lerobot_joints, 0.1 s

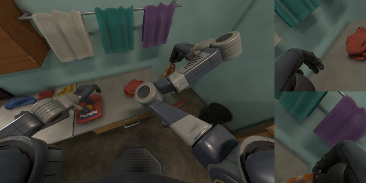R joints -31 78 59 103 -21 -108 -63, 560 -197 1109, 32 15 -94, 85 39 35, 0, tips 14 41 124, 22 52 126, 4 45 124, -13 47 122, -27 49 109. L joints 98 77 -102 134 43 -40 35, 417 244 962, 33 -9 -94, -91 24 -34, 52, tips 15 -13 124, 23 -80 125, 6 -80 126, -10 -40 66, -22 -39 60. Torso joints 553. Base. Head 0 52. Camera 108 1 1407, 62 0 -79, 0 -100 0
{"right_j1.pos": -30.6, "right_j2.pos": 77.7, "right_j3.pos": 59.0, "right_j4.pos": 103.1, "right_j5.pos": -20.7, "right_j6.pos": -108.1, "right_j7.pos": -62.6, "right_grip.pos": 0, "right_thumb_x.pos": 14.2, "right_thumb_y.pos": 41.3, "right_thumb_z.pos": 124.0, "right_index_x.pos": 21.7, "right_index_y.pos": 52.0, "right_index_z.pos": 126.1, "right_middle_x.pos": 4.4, "right_middle_y.pos": 44.8, "right_middle_z.pos": 123.9, "right_ring_x.pos": -12.8, "right_ring_y.pos": 47.3, "right_ring_z.pos": 121.8, "right_little_x.pos": -27.4, "right_little_y.pos": 49.0, "right_little_z.pos": 108.7, "left_j1.pos": 98.3, "left_j2.pos": 76.7, "left_j3.pos": -101.7, "left_j4.pos": 133.8, "left_j5.pos": 43.2, "left_j6.pos": -39.8, "left_j7.pos": 35.4, "left_grip.pos": 54, "left_thumb_x.pos": 15.1, "left_thumb_y.pos": -13.1, "left_thumb_z.pos": 124.1, "left_index_x.pos": 23.4, "left_index_y.pos": -80.4, "left_index_z.pos": 125.3, "left_middle_x.pos": 6.4, "left_middle_y.pos": -80.4, "left_middle_z.pos": 125.8, "left_ring_x.pos": -10.1, "left_ring_y.pos": -40.3, "left_ring_z.pos": 66.3, "left_little_x.pos": -21.6, "left_little_y.pos": -39.3, "left_little_z.pos": 59.6, "t1.pos": 553.1, "forward.pos": 0.0, "left.pos": 0.0, "turn_left.pos": 0.0, "pan.pos": 0.1, "tilt.pos": 51.9}

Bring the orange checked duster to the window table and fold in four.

{"right_j1.pos": -31.0, "right_j2.pos": 79.8, "right_j3.pos": 57.9, "right_j4.pos": 104.8, "right_j5.pos": -20.3, "right_j6.pos": -109.4, "right_j7.pos": -61.7, "right_grip.pos": 0, "right_thumb_x.pos": 19.9, "right_thumb_y.pos": 77.6, "right_thumb_z.pos": 103.6, "right_index_x.pos": 17.8, "right_index_y.pos": 27.0, "right_index_z.pos": 113.9, "right_middle_x.pos": 5.1, "right_middle_y.pos": 36.5, "right_middle_z.pos": 119.0, "right_ring_x.pos": -12.8, "right_ring_y.pos": 47.2, "right_ring_z.pos": 121.8, "right_little_x.pos": -27.4, "right_little_y.pos": 48.9, "right_little_z.pos": 108.7, "left_j1.pos": 98.3, "left_j2.pos": 76.7, "left_j3.pos": -101.6, "left_j4.pos": 133.8, "left_j5.pos": 43.2, "left_j6.pos": -39.9, "left_j7.pos": 35.4, "left_grip.pos": 55, "left_thumb_x.pos": 15.2, "left_thumb_y.pos": -13.0, "left_thumb_z.pos": 124.0, "left_index_x.pos": 23.4, "left_index_y.pos": -80.6, "left_index_z.pos": 125.3, "left_middle_x.pos": 6.3, "left_middle_y.pos": -80.6, "left_middle_z.pos": 125.8, "left_ring_x.pos": -10.2, "left_ring_y.pos": -40.4, "left_ring_z.pos": 66.4, "left_little_x.pos": -20.7, "left_little_y.pos": -39.5, "left_little_z.pos": 59.4, "t1.pos": 553.1, "forward.pos": 0.0, "left.pos": 0.0, "turn_left.pos": 0.0, "pan.pos": 0.1, "tilt.pos": 51.9}
